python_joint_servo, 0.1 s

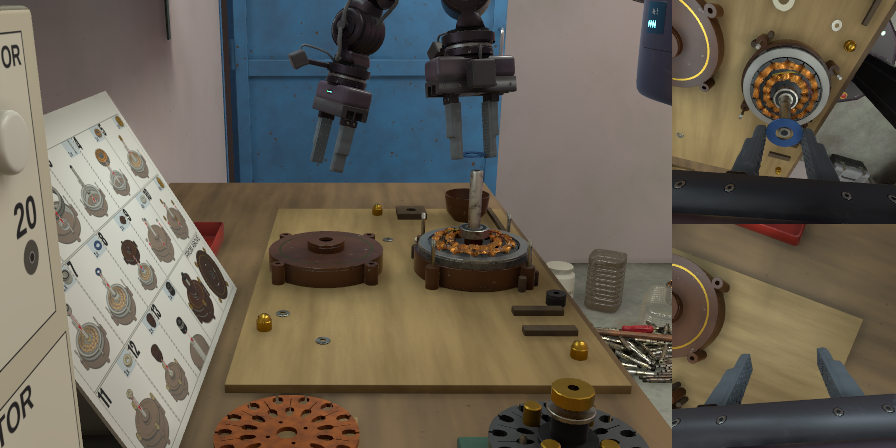R joints 107 44 -119 95 -58 4 -64, 571 -213 963, 24 11 -96, 42 -91 0, 68. L joints 123 -5 -115 101 -71 34 -66, 372 -14 1019, -6 24 -97, -97 -25 0, 37. Torso joints 761. Base. Camera 552 954 1214, 0 -96 -29, -100 0 0
right.servo_j([1.873, 0.773, -2.079, 1.659, -1.014, 0.070, -1.114])
right.gripper.move(0.068)
left.servo_j([2.155, -0.079, -2.008, 1.771, -1.235, 0.587, -1.152])
left.gripper.move(0.037)
torso.move(0.761)
base.move(0.000, 0.000, 0.000)

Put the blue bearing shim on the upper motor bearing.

left.servo_j([2.149, -0.067, -2.011, 1.789, -1.230, 0.573, -1.146])
left.gripper.move(0.031)
